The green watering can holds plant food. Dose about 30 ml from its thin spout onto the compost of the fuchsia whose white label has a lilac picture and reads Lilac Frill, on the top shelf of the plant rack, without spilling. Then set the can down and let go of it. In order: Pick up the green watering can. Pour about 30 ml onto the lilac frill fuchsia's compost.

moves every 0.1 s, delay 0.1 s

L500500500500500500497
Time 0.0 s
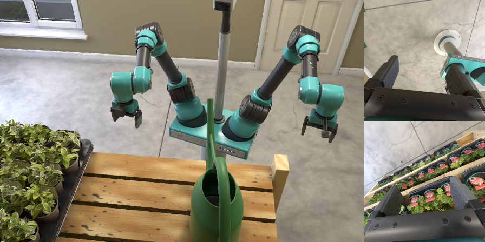C542 R440747521500600500591500460094 L629747498500600500409500541094

R496495497498498501500 L494495499500499503500
R489488493496494503500 L486488496499498507492
R481479488492489506500 L476479493498496512500
R475471483489484508500 L466471490498494517492
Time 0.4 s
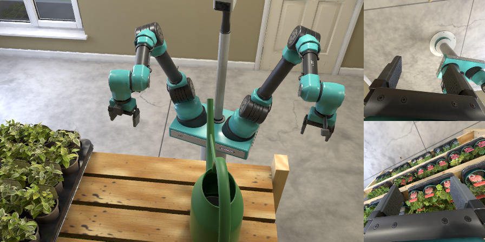C542 R437744519497600495594501466094 L625743497493600499408494539083

R470465481487481509500 L458464486498494520500
R468463479486480510500 L455462483498493522491
R467461479485480511500 L454461481498493523500
R467461479485480511500 L454462478498493523491
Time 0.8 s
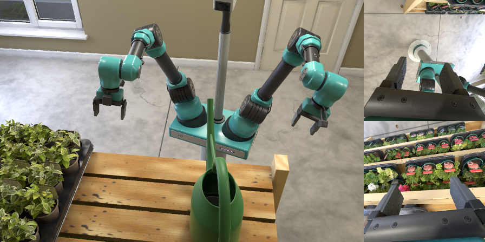C542 R422726509487594470599512496094 L604725490460591493412463529066

R467461479486480510500 L454464476498493523500
R467460479486480511500 L454465474498493524492
R469463479486481511500 L455466470499493524500
R473467482486484509500 L455467468499493524493
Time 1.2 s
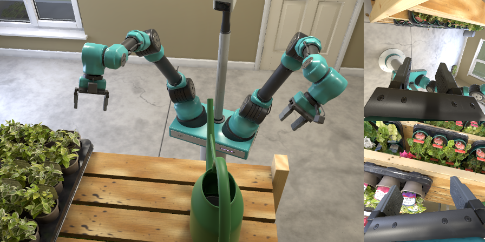C542 R410710502485585449594528519094 L587712481435575487424439523050

R479474485489487507500 L455470465499493524500
R485481491492490506500 L456472464499493525500
R492490494495494504500 L456476461500494525500
L457478460500494524500
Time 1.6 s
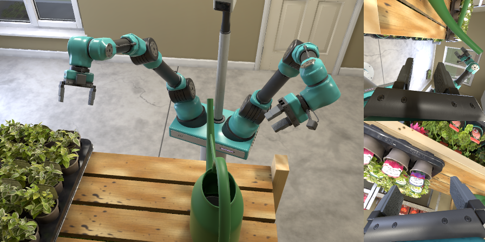C542 R401700496487575435586541531094 L564697464413544479453413516043

L458483458499494524500
R500500500 L459485457498494524500
L462490458499494522500
L466494462499494519500
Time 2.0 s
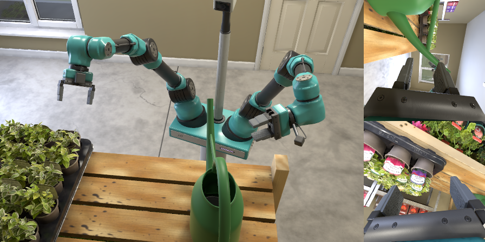C542 R401700496487574434586542531094 L548691448405516472479403514043

L474497470499494515500
L481500477499495512500
L490501486499497507500
L496501493
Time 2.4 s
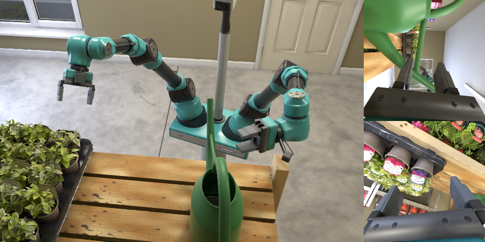C542 R401700496487574434586542531094 L538690436406497465499401514043

R500500500 L500499499500499501500
hold
hold
L496501498
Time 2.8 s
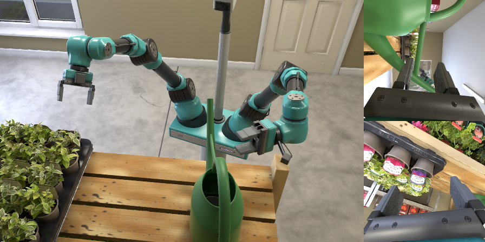C542 R401700496487574434586541531094 L537690436407495464500401514043

L489503495
L479506491
L472507488
L469505487
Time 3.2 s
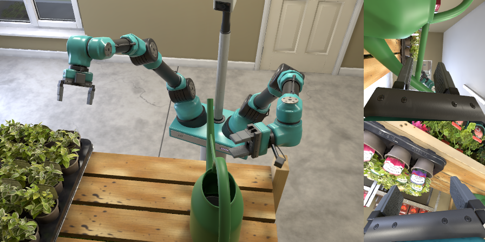C542 R401700496487574434586542531094 L529692432407495464500401514043

L469502487
L473500488
L477500491
L482499493
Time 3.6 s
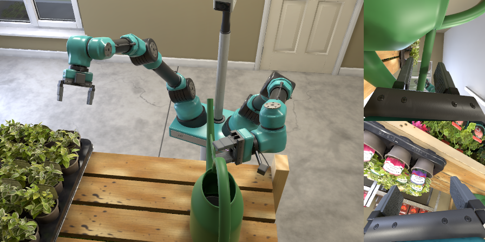C542 R401700496487574434586542531094 L517693427407495464500401514043

L485499495
L491500496
hold
hold
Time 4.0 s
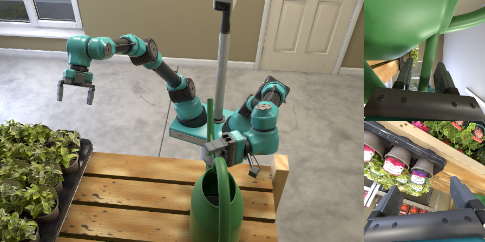C542 R401700496487574434586542531094 L513692426407495464500401514043

L500500500500500500460
L500500500500500500460
L500500500500500500463
hold
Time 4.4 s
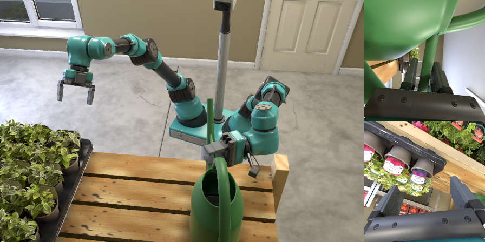C542 R401700496487574434586542531094 L513692426407495464500401514023

hold
hold
hold
L500497502
L500491504
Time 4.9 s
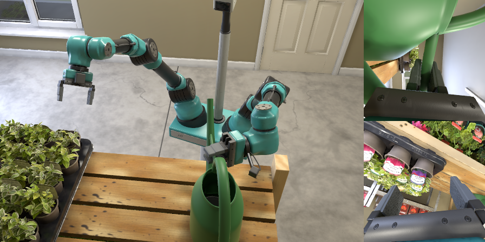C542 R401700496487574434586542531094 L513692426407495464500401514015

L501484508
L501478511
L502477510495500500500
L501482507
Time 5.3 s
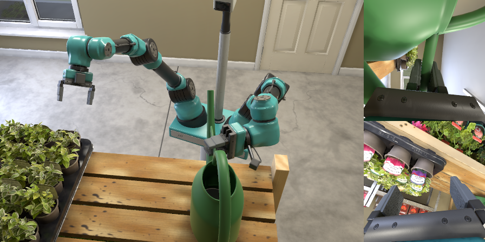C542 R401700496487574434586541531094 L513685430407496464499401512015

L501489504496501501500
hold
hold
hold
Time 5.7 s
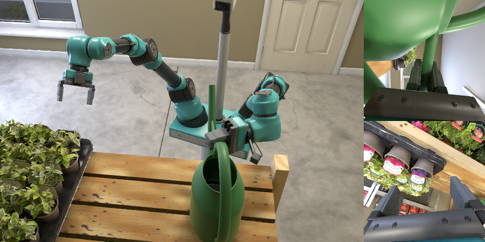C542 R401700496487574434586542531094 L513683431407495465500401513015

hold
hold
R498498508501498502500 L494492504497498499500
R496495518503495505500 L487486509498495499500
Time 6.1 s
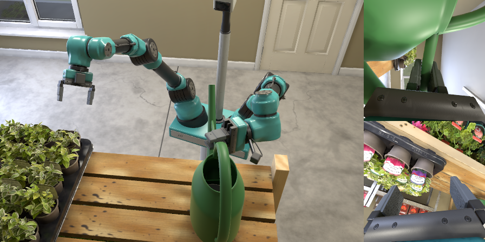C542 R401700496487575435585542531094 L513683430407495464500401513015

R494492528505493507500 L479477517498493499500
R495491532506491509500 L476473519499492499500
R496490535506489511500 L474466525498491500500
R499488533505488511500 L476465525497490501500
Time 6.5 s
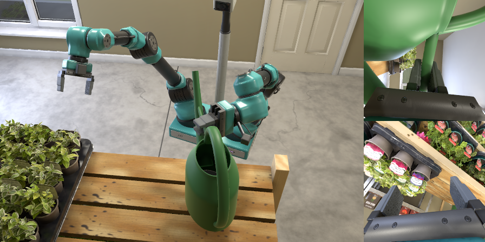C542 R398696510485578439573550546094 L503671439413498451496401510015

R501487531505488511500 L478463526496491502500
R503486528504487511500 L480463526495491502500
R505487524503487511500 L482466524495491501500
R507486522503487511500 L483469523495493500500
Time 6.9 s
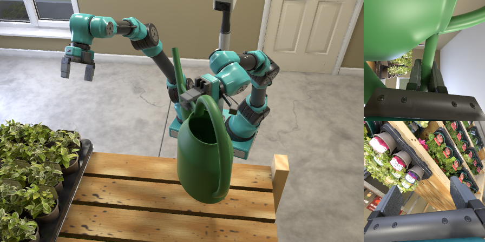C542 R399691521484579441556557560094 L495658449421496439496401512015

R509486518503487511500 L482475520496493500500
R509486516502486511500 L481480519496493500500
R510486514501486510500 L480485517496494499500
R511486513501487510500 L479490515495493498500
